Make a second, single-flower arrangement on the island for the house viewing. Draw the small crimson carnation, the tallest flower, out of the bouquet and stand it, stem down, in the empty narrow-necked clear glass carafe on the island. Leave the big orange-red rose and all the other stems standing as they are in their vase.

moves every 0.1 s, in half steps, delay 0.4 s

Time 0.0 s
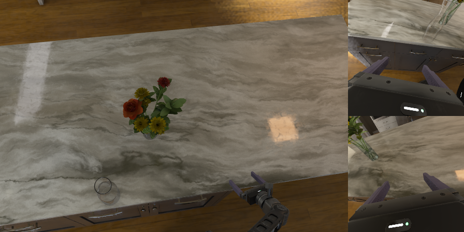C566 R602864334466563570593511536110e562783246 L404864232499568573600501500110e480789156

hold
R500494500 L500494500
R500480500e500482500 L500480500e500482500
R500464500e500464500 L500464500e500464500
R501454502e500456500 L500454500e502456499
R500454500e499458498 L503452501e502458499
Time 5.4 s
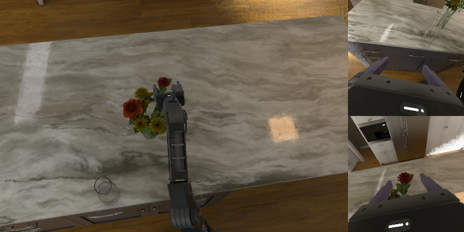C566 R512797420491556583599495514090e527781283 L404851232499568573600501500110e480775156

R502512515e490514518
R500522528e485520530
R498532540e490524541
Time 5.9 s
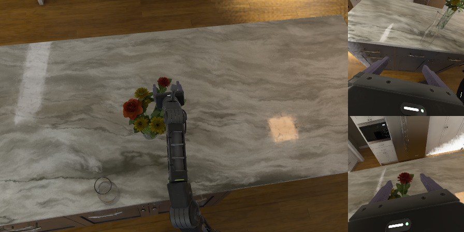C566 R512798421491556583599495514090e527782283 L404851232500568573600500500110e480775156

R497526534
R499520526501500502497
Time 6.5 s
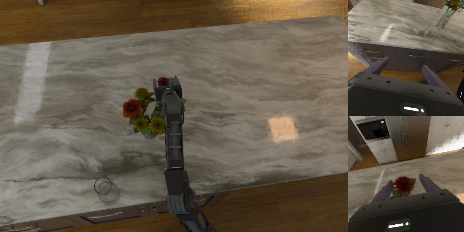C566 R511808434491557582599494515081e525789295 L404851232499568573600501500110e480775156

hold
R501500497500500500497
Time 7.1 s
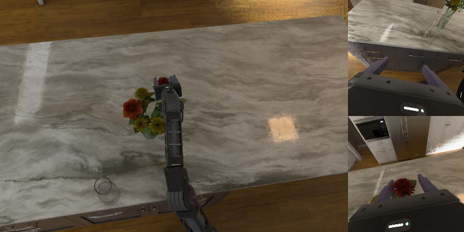C566 R510810436491557582599494514072e525791299 L404851232500568573600500500110e480775156

hold
R502498499500500500497
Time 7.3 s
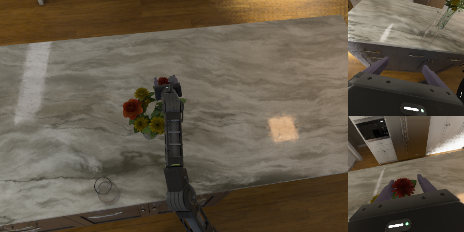C566 R511810436491557582599494514069e525791299 L404851232500568573600500500110e480775156

hold
R503498498500500500497
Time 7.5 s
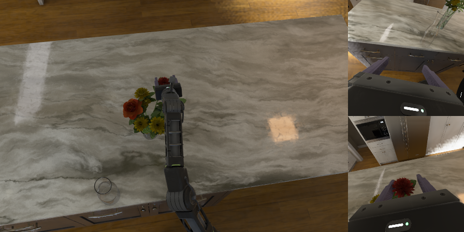C566 R511810436491556582599495514066e525791298 L404851232500568573600500500110e480775156

hold
hold
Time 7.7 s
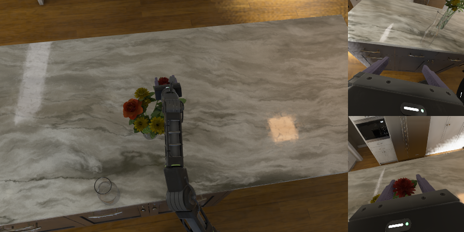C566 R510810436491557582599495514064e525791298 L404851232500568573600500500110e480775156

hold
R503498498502500499497
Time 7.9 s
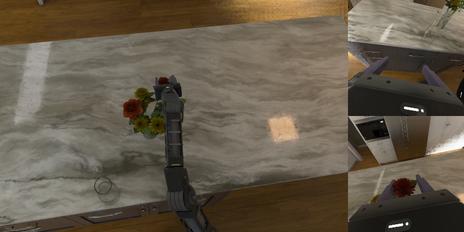C566 R510810436491557582599495514063e525791298 L404851232500568573600500500110e480775156

R503496498
R502496496
hold
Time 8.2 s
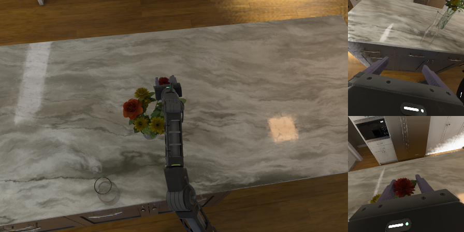C566 R511810436491557582599495514062e525791298 L404851232500568573600500500110e480775156

hold
R500498500501494502500
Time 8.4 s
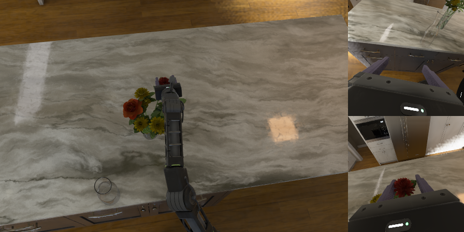C566 R511810436491556582599494514062e525791298 L404851232500568573600500500110e480775156

R498498501502488503497
R498498501504482507500
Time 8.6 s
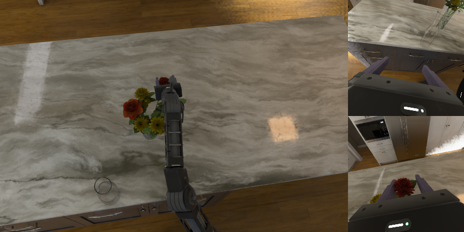C566 R511809436492556582599494514061e525791298 L404851232500568573600500500110e480775156

R496496500505474509500
R493494500508468509500
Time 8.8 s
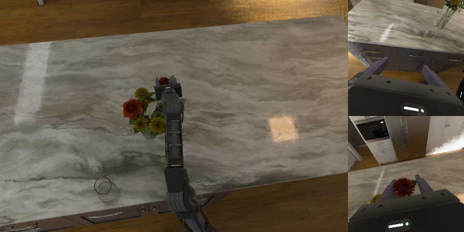C566 R511809436492556582599494514061e525791298 L404851232500568573600500500110e480775156

R493494500509466511500
R492494498509466511500
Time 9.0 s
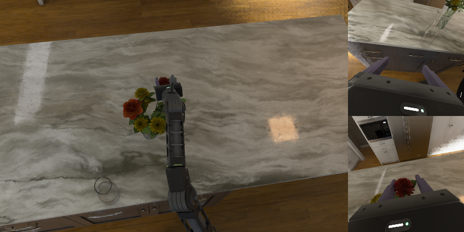C566 R510809436487556582598495518061e527789298 L404851232500568573600500500110e480775156

R492494498509464511500
R492494498509464511500
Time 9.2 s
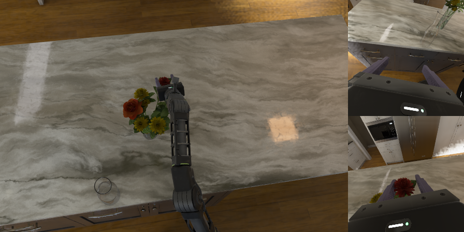C566 R510809436478553582596498527060e532787297 L404851232500568573600500500110e480775156

R493492500508464509500
R493490497508464509500
